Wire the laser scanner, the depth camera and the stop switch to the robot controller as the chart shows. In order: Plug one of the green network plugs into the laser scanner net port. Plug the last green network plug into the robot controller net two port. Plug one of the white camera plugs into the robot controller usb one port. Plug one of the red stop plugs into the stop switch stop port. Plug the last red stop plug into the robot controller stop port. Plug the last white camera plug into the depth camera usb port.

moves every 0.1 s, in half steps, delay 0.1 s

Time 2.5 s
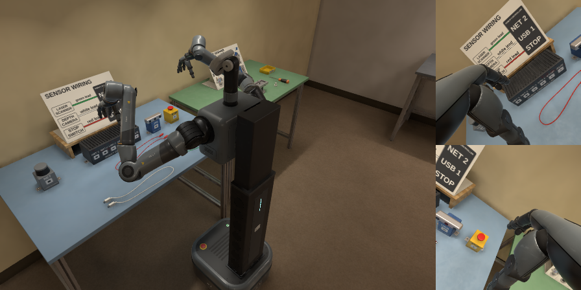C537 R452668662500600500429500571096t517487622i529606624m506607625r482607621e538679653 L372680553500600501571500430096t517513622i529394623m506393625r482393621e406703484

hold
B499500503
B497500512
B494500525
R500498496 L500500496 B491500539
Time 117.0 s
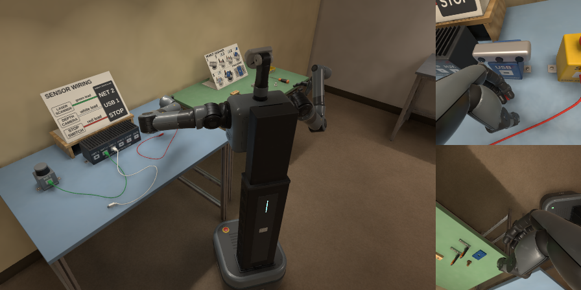C537 R629710692418527550517596476026t517525624i525568625m506568625r487541566e640719600 L417748640532593519594471481027t517475624i525432625m506432624r487460567e418677537

L482508484495530518500
L481508487495532518500
L478510490497532517500
L478512490497532517500
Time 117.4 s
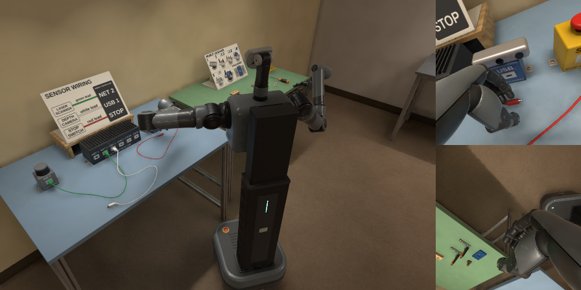C537 R629710692418527550517596476026t517525624i525568625m506568625r487541566e640719600 L413750637522597509590483459027t517475624i525432625m506432624r487460567e418673534

L476516491497532517500
L474516496497530517500
L476516500498524514500
L484516503498518510500
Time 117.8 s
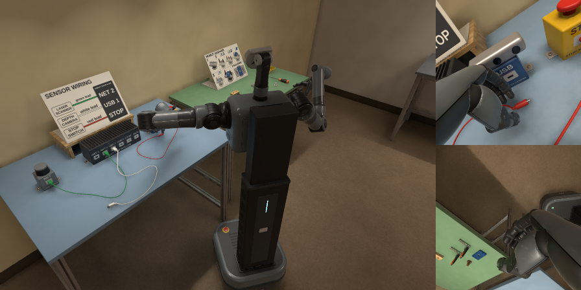C537 R629710692418527550517596476026t517525624i525568625m506568625r487541566e640719600 L407753635511599503580492440027t517475624i525432625m506432624r487460567e418672533

L490510502
L498502501501502502500
hold
L501500502
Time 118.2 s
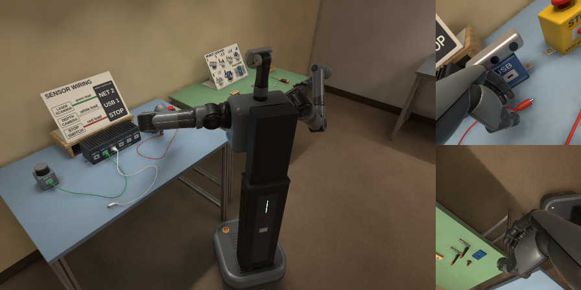C537 R629710692418527550517596476026t517525624i525568625m506568625r487541566e640719600 L405755635508600502576495435026t517475624i525432625m506433624r487460567e419673533

L502502504
L503508507
L507518515m500498501
L506522519
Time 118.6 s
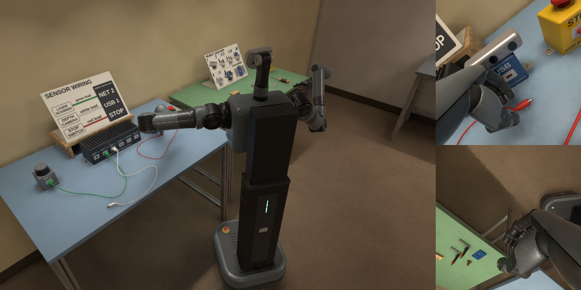C537 R629710692418527550517596476026t517525624i525568625m506568625r487541566e640719600 L406756636508600502577495436026t517475624i525432625m506434624r487460567e419674533

L507522521
L502522514m500495501
L497522508t500496500i500503500m500501501
L495518504t500494500i500505500m500505500
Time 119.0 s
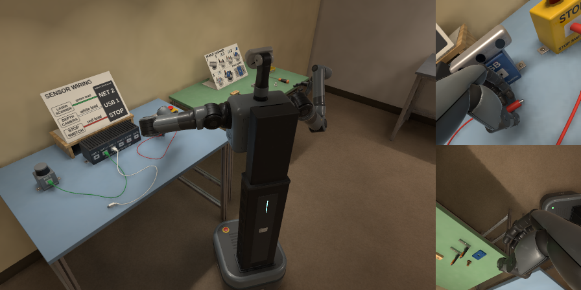C537 R629710692418527550516596476026t517525624i525568625m506568625r487541566e640719600 L408760638507600502577496436025t517475624i525432625m506435625r487460567e419680535

L495514502i499505500m500505500
Lt500495500i499506500m500505500
Lt500495500i500505500m500504501
Lt500499500i499506500m500502501
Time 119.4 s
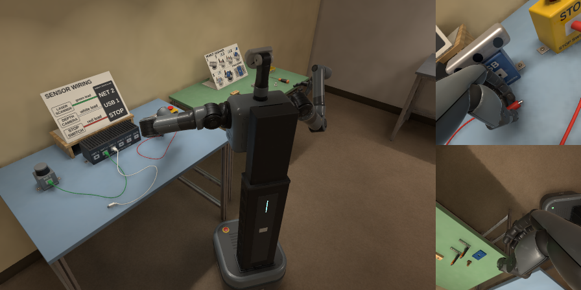C537 R629710692418527550517596476026t517525624i525568625m506568625r487541566e640719600 L407761639507600502576496435012t517469624i525438625m506442624r487460567e419682536

Li499506499m500499500
Li499506500
Lt501490498i500502499m500503499r500500499
L501504497t501483495i500504498m500507498r500500497
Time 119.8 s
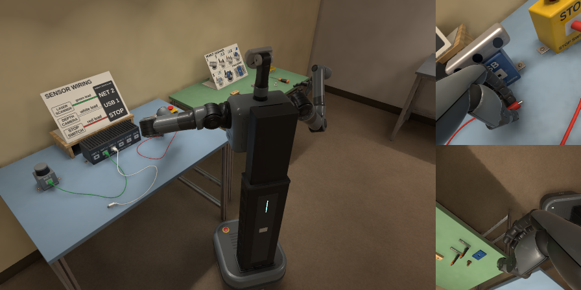C537 R629710692418527550517596476026t517525624i525568625m506568625r487541566e640719600 L407761639507600502576496435010t517469624i524443625m506443624r487460567e419682536

L501496497t502478492i499507496m500510496
L500482500t502480493i499509496r500500497
L500468500r500500497
L502456499t502482494i499510497m500510495r500500497
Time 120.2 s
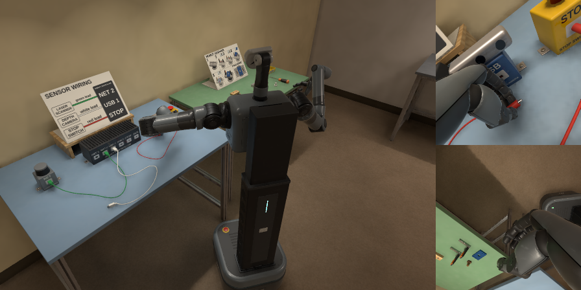C537 R629710692418527550517596476026t517525624i525568625m506568625r487541566e640719600 L407759639508600502576495436007t517466623i524442624m506444625r487460563e419680535

L502450499r500500497
L501452502e497462499
L500464500r500499497e496466502
L500480500
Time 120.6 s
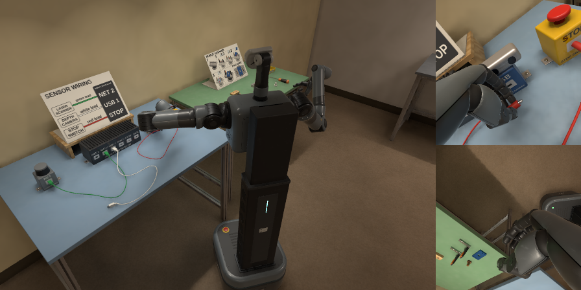C537 R629710692418527550517596476026t517525624i525568625m506568625r487541566e640719600 L407749639508600502576495436007t517466624i524443625m506444624r487460560e418673535

hold
L500498500r500499498
hold
hold
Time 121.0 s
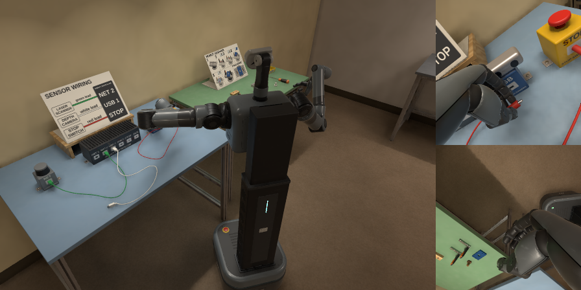C537 R629710692418527550517596476026t517525624i525568625m506568625r487541566e640720600 L407748639508600502576495436007t517466624i524443625m506444624r487458557e418670535

L497496493499492498500
L492490486499484498500
L487488475501476497500
L482488464500470496500
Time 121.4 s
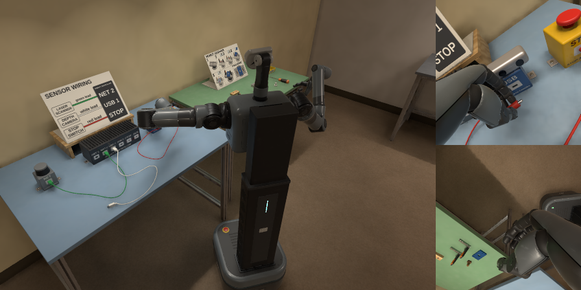C537 R629710692418527550517596476026t517525624i525568625m506568625r487541566e640720600 L406746637509600502581494442007t517466624i524443625m506444624r486458556e418669534

L478490457499466494500
L477492460499464494500
L477494460499464494500
L478496457499466494500
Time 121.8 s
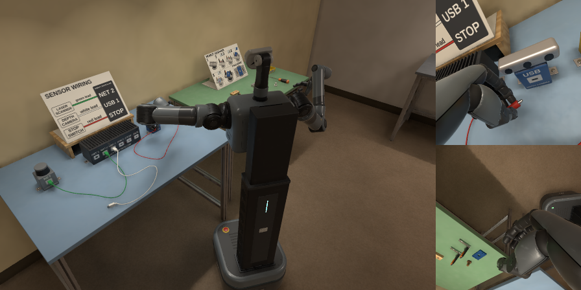C537 R629710692418527550517596476026t517525624i525568625m506568625r487541566e640720600 L401745628513599505593490465006t517466624i524443625m506444624r486458556e419662531

L478496457500466496500
L478498457500466496500
L476498456498464495500
L476498458498464495500
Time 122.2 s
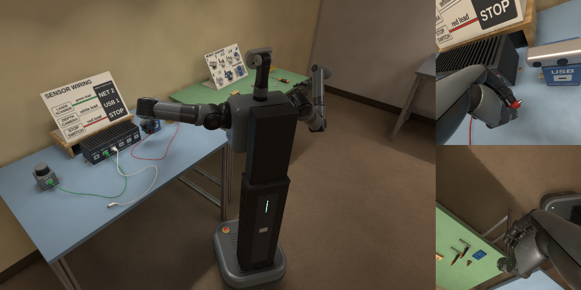C537 R629710692418527550517596476026t517525624i525568625m506568625r487541566e640720600 L396744619515598509598486490006t517466624i524443625m506444624r486458556e421653530

L476500458499466494500
L477500455499466494500
L476500458499464494500
L477502460500464496500
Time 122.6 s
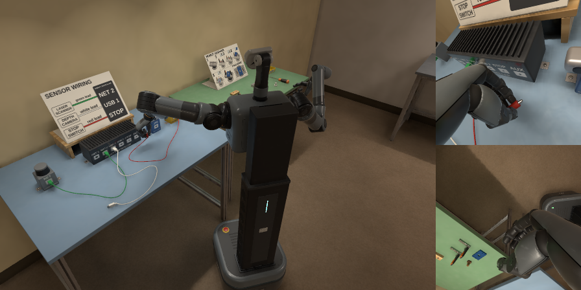C537 R629710692418527550517596476026t517525624i525568625m506568625r487541566e640720600 L392744610517598513597481516006t517466624i524443625m506444624r486458556e423646530

L476502458500466496500
L477502460499466494500
L478504462499464494500
L478504462498466495500
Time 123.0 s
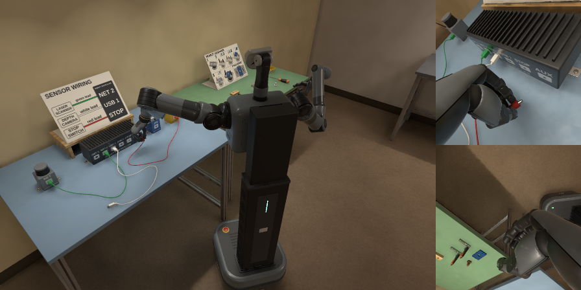C537 R629710692418527550517596476026t517525624i525568625m506568625r487541566e640720600 L387745602517597518588477541006t517466624i524443625m506444624r486458556e424642530

L479506463498466495500
L480506470499466494500
L484508479500472496500
L487506486499480498500
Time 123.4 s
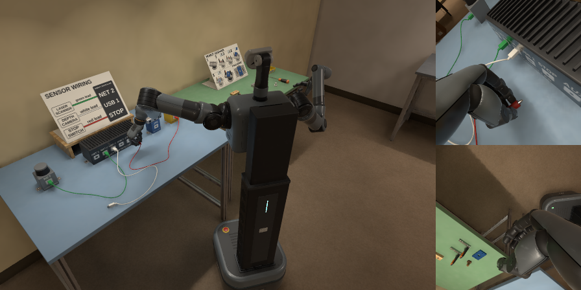C537 R629710692418527550517596476026t517525624i525568625m506568625r487541566e640720600 L382746594516596521574474562006t517466624i524443625m506444624r486458556e424642530

L495504494499490498500
hold
hold
hold
hold
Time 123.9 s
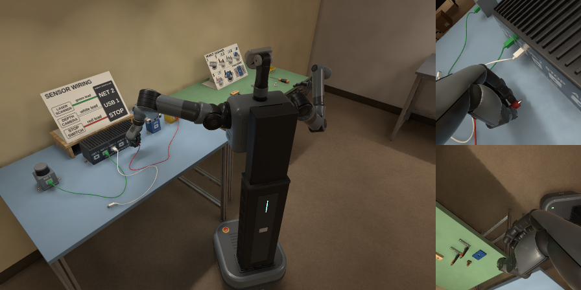C537 R629710692418527550517596476026t517525624i525568625m506568625r487541566e640720600 L381747593516596522570473566006t517466624i524443625m506444624r486458556e424644530

hold
L498498501
hold
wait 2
L495504504
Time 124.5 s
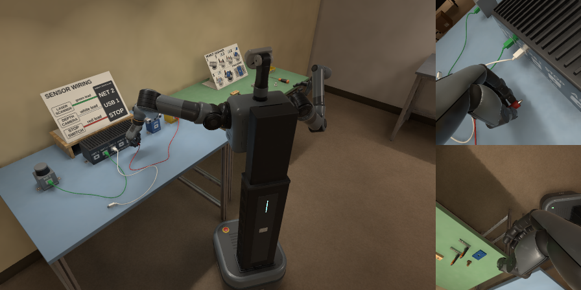C537 R629710692418527550517596476026t517525624i525568625m506568625r487541566e640720600 L381746593516596522570473566006t517466624i524443625m506444624r486458556e424644530

L490510511
L481516517
L475518522
L473518523501500502500
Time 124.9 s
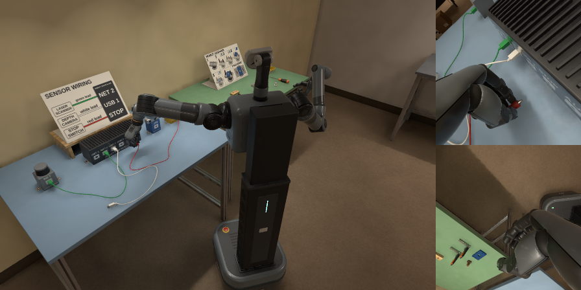C537 R629710692418527550517596476026t517525624i525568625m506568625r487541566e640720600 L378749596516596522570473566006t517466624i524443625m506444624r486458556e422650530

L474516525
L472512526
L472508526
L476504520
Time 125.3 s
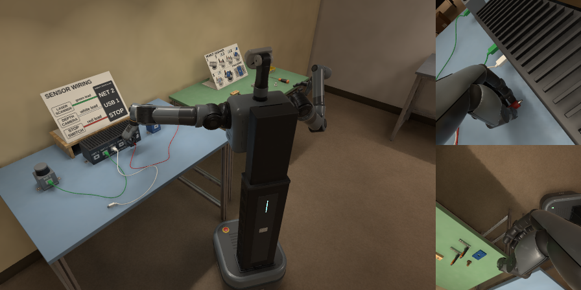C537 R629710692418527550517596476026t517525624i525568625m506568625r487541566e640720600 L372752602516596522570473566006t517466624i524443625m506444624r486458556e419662531

L482502515
L493500508
L499500503503500501500
hold
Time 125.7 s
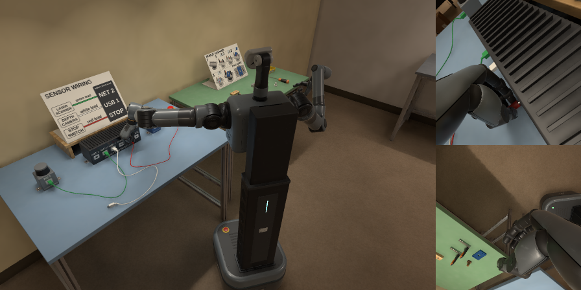C537 R629710692418527550517596476026t517525624i525568625m506568625r487541566e640720600 L369752605516596522570473566006t517466624i524443625m506444624r486458556e418668533

hold
L498498501
L497500503
L495500504
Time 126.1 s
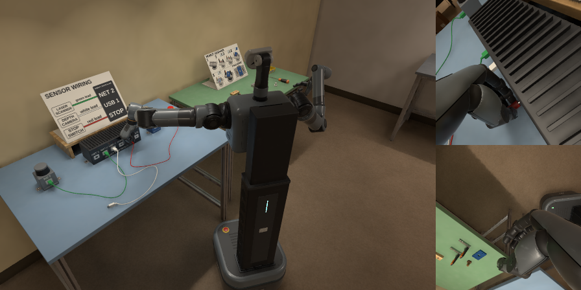C537 R629710692418527550517596476026t517525624i525568625m506568625r487541566e640720600 L369752605515596523570473566006t517466624i524443625m506444624r486458556e418668533

L495500504
L494500505
L495500504
L494500505
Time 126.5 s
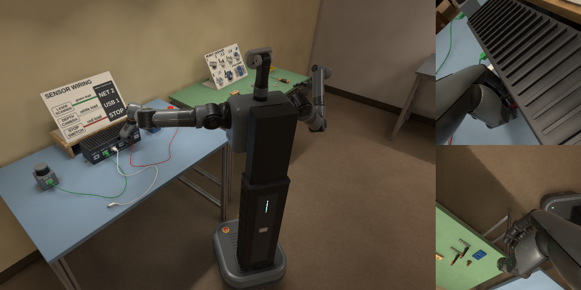C537 R629710692418527550517596476026t517525624i525568625m506568625r487541566e640720600 L368752606515596523570473566007t517466624i524443625m506444624r486458556e418669534

L494500507
hold
L495500504
hold
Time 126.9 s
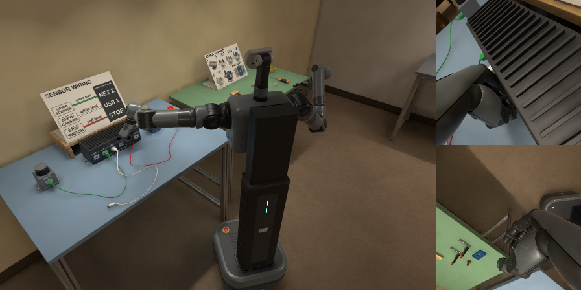C537 R629710692418527550517596476026t517525624i525568625m506568625r487541566e640720600 L367752606515596523570473566006t516466624i524443625m506444624r486458556e418670535

Lt504481494r500499500
Lt505477491i499511495m500512494
L496500506t507466484i499517492m500517490r500500501
L494500507t507461480i498519491m500519489
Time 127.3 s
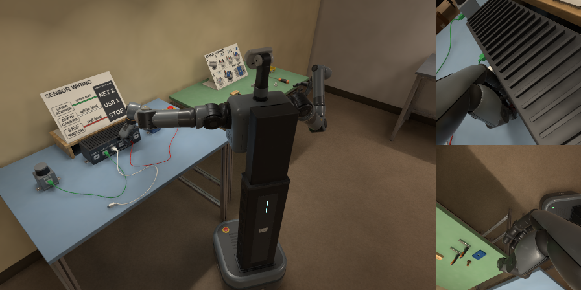C537 R629710692418527550517596476026t517525624i525568625m506568625r487541566e640720600 L367752606515596523570473566006t516466624i524444624m506444624r486457556e418670535

L493500508t507461480m500520489
L492500510i498519491
L490500511r500500499
L488500512
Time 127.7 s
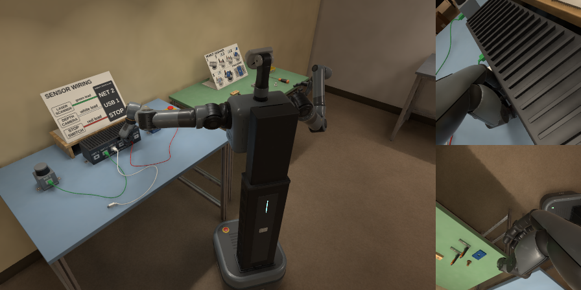C537 R629710692418527550516596476026t517525624i525568625m506568625r487541566e640720600 L367752606516596523570473566005t516466623i524444624m506445624r486458557e418671535

hold
L492500510
L496500506t508465483i499516493m500516490
L501500502t506475490i499511495m500512493
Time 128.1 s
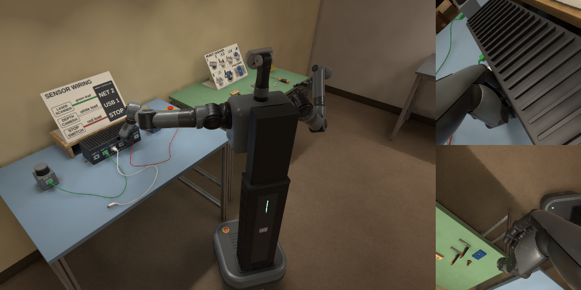C537 R629710692418527550516596476026t517525624i525568625m506568625r487541566e640720600 L366752606515596523570473566004t515465623i524445624m506446624r486458556e418672536

L501500502t502491498i500504499m500504498
L501500502t499500500i500499500m500499500
Lt499501500m500499500
Lt499501500i500499500m500498500
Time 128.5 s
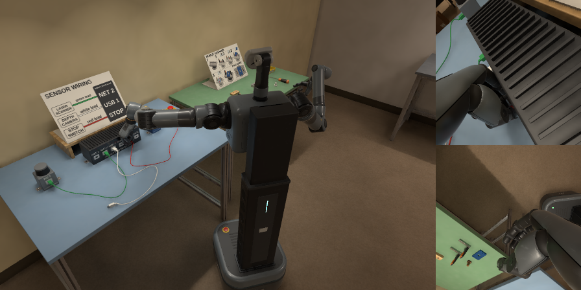C537 R629710692418527550517596476026t517525624i525568625m506568625r487541566e640720600 L367752606515596523570473566007t516467624i524443625m506444624r486458556e418670535

Lt500502500i500498500m500498500
Lt500504500i500495500m500494500r500501502
Lt501503499i501494500m500493500r500501505
Lt501501500i501493500m500495500r500500506
Lm500498500r500501506
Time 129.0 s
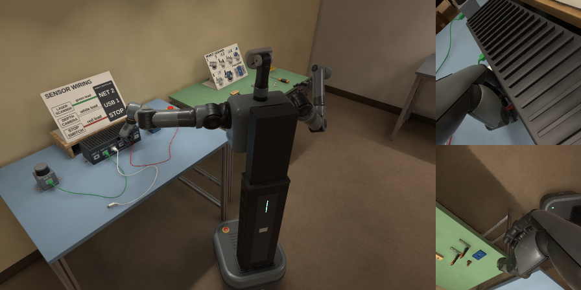C537 R629710692418527550517596476026t517525624i525568625m506568625r487541566e640720600 L367752607515596523570473566015t516471624i525439624m506438624r487459558e418670535

Lt501499500i500495500r500501505
Lr500501504
hold
L497504499
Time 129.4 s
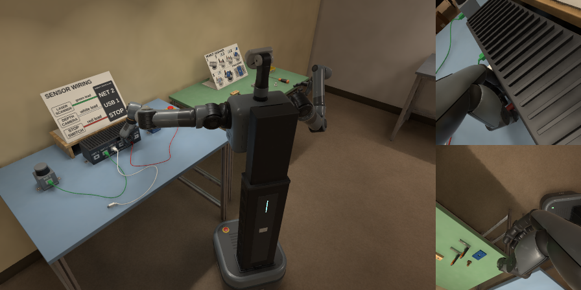C537 R629710692418527550516596476026t517525624i525568625m506568625r487541566e640720600 L367752607515596523570473566018t517470624i525435624m506436624r487460565e418670535

Lt500497500i500499501m500502500
L498504501t500495500i500503500m500505500
hold
Lt500501500i500505500m500505500
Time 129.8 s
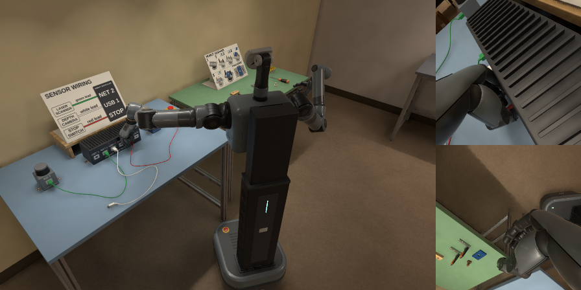C537 R629710692418527550517596476026t517525624i525568625m506568625r487541566e640720600 L367753606515596523570473566015t517468624i525434625m506438624r487460566e418671535

Li500504500m500505500
Li500504500m500501500
Li500505500m500499500
L501500502i500505500
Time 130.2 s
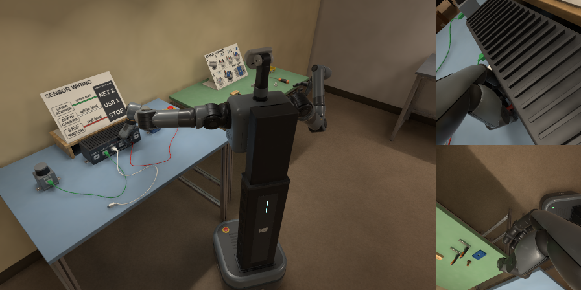C537 R629710692418527550517596476026t517525624i525568625m506568625r487541566e640720600 L367753606515596523570473566012t517469624i525439625m506443625r487460566e418671535

Li500505500
Lt500498500i500501500m500501500
Lt502483495i499507497m500508497r500500499
L497500503t504469487i499515493m500515492r500500497
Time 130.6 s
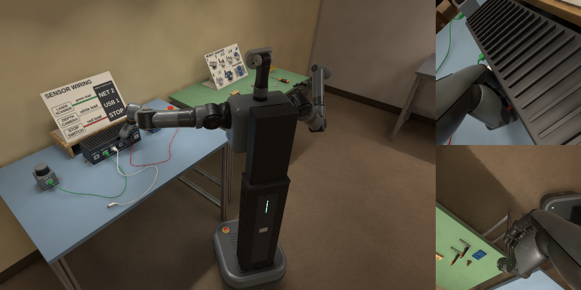C537 R629710692418527550517596476026t517525624i525568625m506568625r487541566e640720600 L367753606515596523570473566010t517469624i524442625m506442625r487460566e418671535

L494500507t505461480i498520490m500518489
L493500508t505466484i499518492m500516491r500500497
L489500509t506464481i498520490m500517490r500500497
L488500512
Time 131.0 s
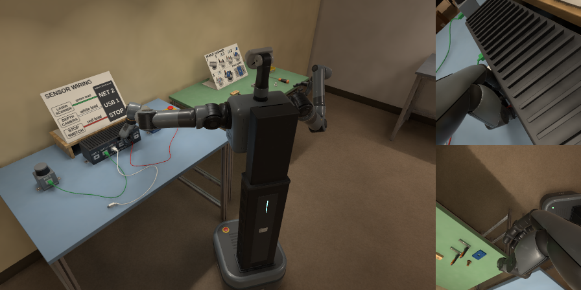C537 R629710692418527550516596476026t517525624i525568625m506568625r487541566e640720600 L367753607515596523570473566005t516465623i524443624m506444624r487459563e418672535

L486500513i498519491r500500497
hold
L487500515r500499497
R495500502
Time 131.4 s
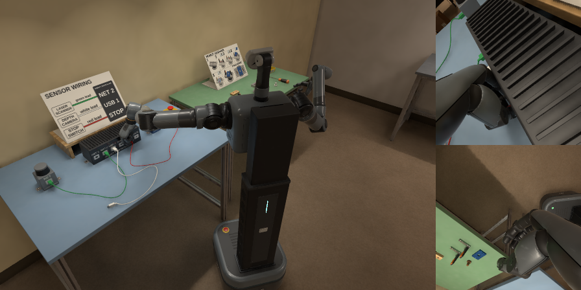C537 R629710692418527550516596476026t517525624i525568625m506568625r487541566e640720600 L367753607515596523570473567005t515465623i524443624m506444624r487459559e418673536

hold
R495502504 L488500512r500499498
L493500508
L499500503
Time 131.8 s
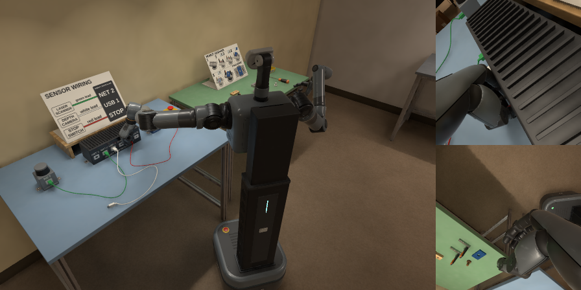C537 R629710692418527550516596476026t517525624i525568625m506568625r487541566e640720600 L367753607515596523569473567005t515465623i524443624m506444624r487458557e418673536

L503500501
R497500503 L504500498
hold
hold
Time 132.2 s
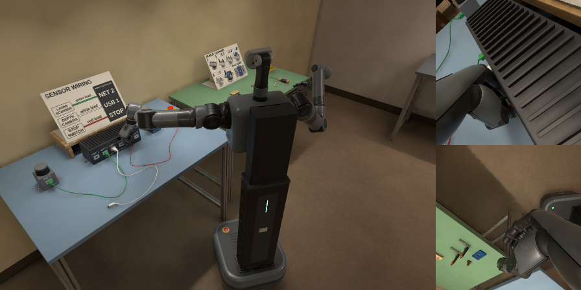C537 R629710692418527550517596476026t517525624i525568625m506568625r487541566e640720600 L367753607515596523570473566005t516465623i524443624m506444624r486458556e418671535

hold
R498500501 L502500499496500502500t504473488i499515493m500513493
L501500502495500502500t501490497i500505498m500505498
Lt500501500i500499500m500499500
L500500500499502503500t500501500i500499500m500499500
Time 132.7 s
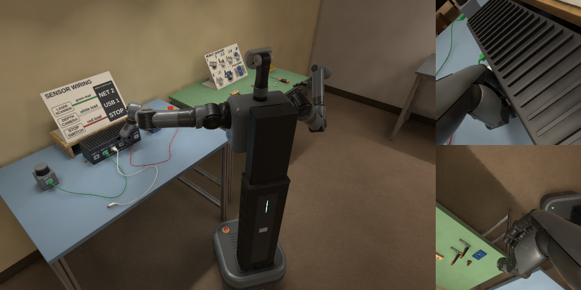C537 R629710692418527550517596476026t517525624i525568625m506568625r487541566e640720600 L367753607514597521570475567006t516465623i524442624m506443624r486458556e418671535

L499494498t500501500i500499500m500499500
R502500499 L498486496t500501500i500498500m500498500
L499474494t500505500i501495500m500494500r500501502
L501464488i501492500m500493500r500501505
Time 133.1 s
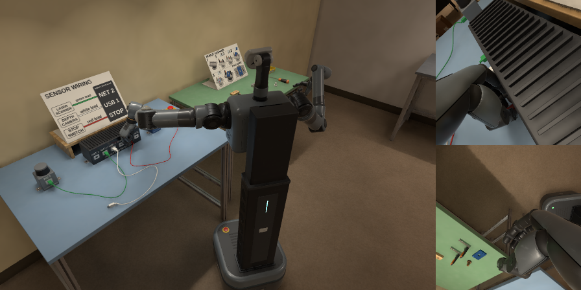C537 R628710692418527550517596476026t517525624i525568625m506568625r487541566e640720600 L367751606513597521571476566010t516467623i525440625m506441624r486458556e418670535

L505456482i501495500r500501505
L507458477r500501506
L507472486m500499500r500501505
L504490494r500501504
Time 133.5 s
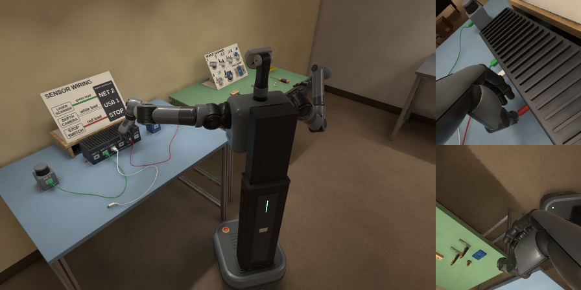C537 R629710692418527550517596476026t517525624i525568625m506568625r487541566e640720600 L368743603513597521571476566022t516472623i525434625m506435624r487459562e419661532

L500500500499500498500r500500503
hold
hold
L513492490503496503500t501502501i500498500m500498500
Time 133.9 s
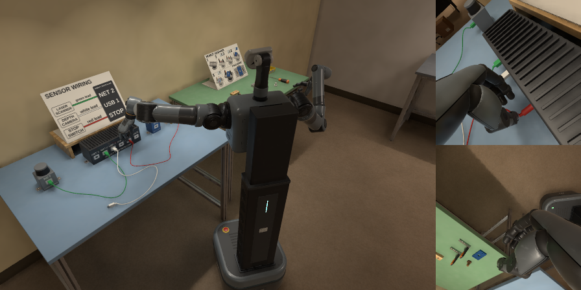C537 R629710692418527550517596476026t517525624i525568625m506568625r487541566e640720600 L368742602513597521571476566022t516472623i525434625m506434624r487460566e419659531

L528486480507490506500
L546490470510484508500
L557502465513480509500t500501500
L542514472512482508500
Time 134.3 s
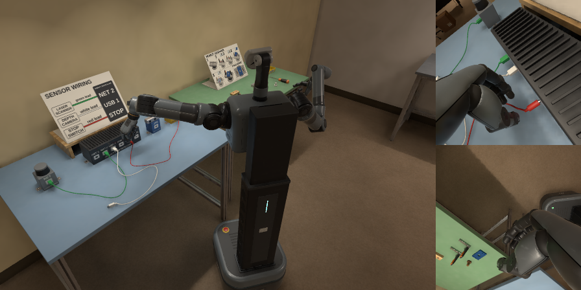C537 R629710692418527550517596476026t517525624i525568625m506568625r487541566e640720600 L373740599508596526567475570026t517474624i525432625m506432624r487460567e423647530

L522520486509486505500
L507516497
hold
L500502500
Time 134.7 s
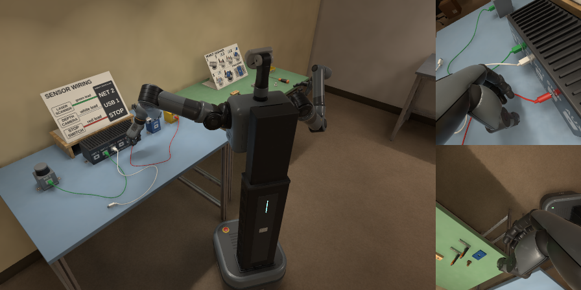C537 R629710692418527550517596476026t517525624i525568625m506568625r487541566e640720600 L379743595501594533561473575026t517475624i525432625m506432624r487460567e426639531

hold
hold
hold
L489500505
